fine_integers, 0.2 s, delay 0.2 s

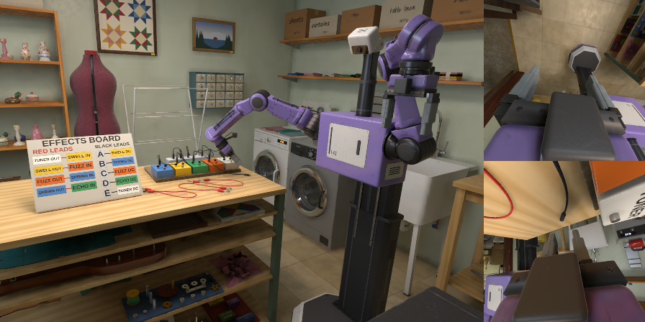R 264 -622 942, -62 26 -74, -38 -92 0, 32. L 384 393 1304, 0 0 -100, 0 -100 0, 94. Base. Camera 1129 865 1413, -49 -83 -26, -86 50 3
26439,-62201,94195,-27460,5412,10700,3173,38352,39341,130369,-31412,-2,7,9400,0,0,0

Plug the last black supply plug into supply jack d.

25853,-61949,93184,-27541,4800,11146,3173,38326,39372,130360,-31414,-9,14,9400,-2,1,1
